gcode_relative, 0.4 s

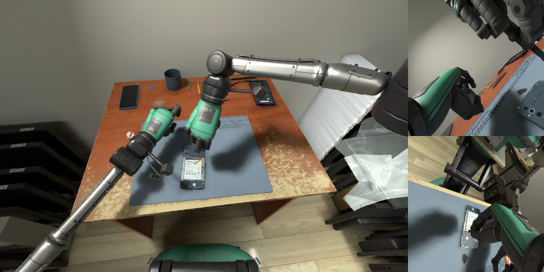R 430 -5 844, 10 7 -99, -93 35 -7, 0, tips 13 38 124, 21 48 122, 4 54 123, -9 33 67, -19 34 62. L 548 95 824, 73 -26 -63, -52 38 -76, 10, tips 17 -29 107, 18 -65 108, 6 -43 74, -10 -40 66, -21 -40 60. Base. Head 0 44. Camera 148 0 1258, 60 0 -80, 0 -100 0

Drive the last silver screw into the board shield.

T1 G91 G1 X-0.6 Y0.8 Z-0.3 A0.0 B0.0 C-2.0 S0.4
T2 G91 G1 X0.0 Y0.0 Z0.0 A0.0 B0.0 C0.0 S10.3
